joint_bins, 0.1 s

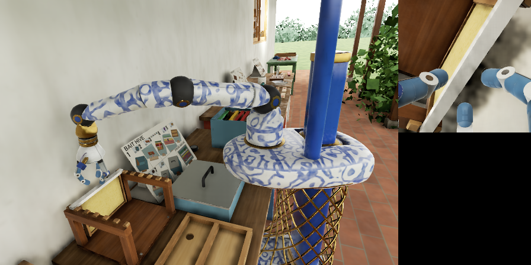R joints -27 72 -48 45 44 70 20, 714 112 206, 12 -5 -99, 90 -41 13, 39, tips 0 -28 146, 24 14 146, -24 14 147. Torso joints 596. Base. Camera 310 818 649, 1 -92 -38, -100 2 -8

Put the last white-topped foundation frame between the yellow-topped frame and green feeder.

129 129 128 129 128 127 127 71 128 128 128 128 128 128 128 128 128 128 128 128 128
